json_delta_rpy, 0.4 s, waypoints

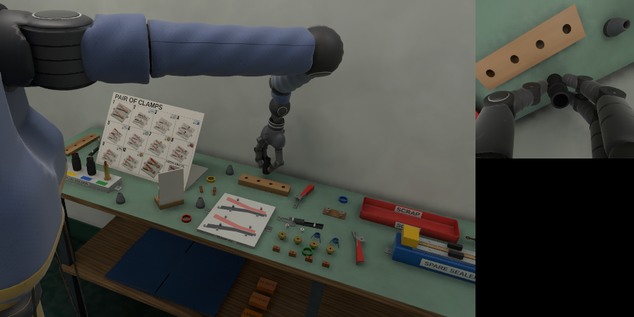R 588 -820 64, 11 5 -99, 87 48 12, 19, tips 0 -21 177, 15 21 178, -15 21 178. Base. Camera -735 -443 863, 85 -16 -49, -16 -99 6

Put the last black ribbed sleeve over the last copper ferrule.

{"arm": {"position": {"x": -14.4, "y": 28.9, "z": 47.9}, "rotation": {"roll": -0.2, "pitch": 0.4, "yaw": 3.4}, "grip": 0.03, "thumb": {"thumb_x": 0.0, "thumb_y": 15.4, "thumb_z": -6.2}, "index": {"index_x": 0.0, "index_y": -10.1, "index_z": -4.0}, "middle": {"middle_x": 0.0, "middle_y": -12.4, "middle_z": -4.5}}, "base": {"forward": 0.0, "left": 0.1, "turn_left": 0.0}}
